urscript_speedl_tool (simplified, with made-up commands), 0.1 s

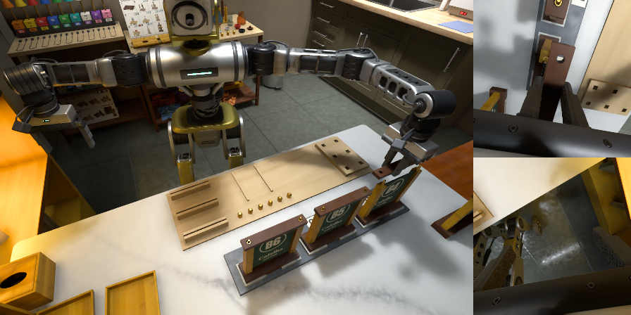R -495 479 533, 0 100 0, -99 0 -16, 110. L 432 519 470, -1 100 0, -41 0 91, 25. Base. Camera 1512, -1 71 71, 100 1 0

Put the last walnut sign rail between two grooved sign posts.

right: speedl(in_tool([0.000, 0.000, 0.000, 0.00, 0.00, 0.00]), a=5)
right: rq_move(0)
left: speedl(in_tool([-0.034, -0.027, 0.041, 0.00, 0.00, 0.00]), a=5)
left: rq_move(255)
set_base([0.000, 0.000, 0.00])
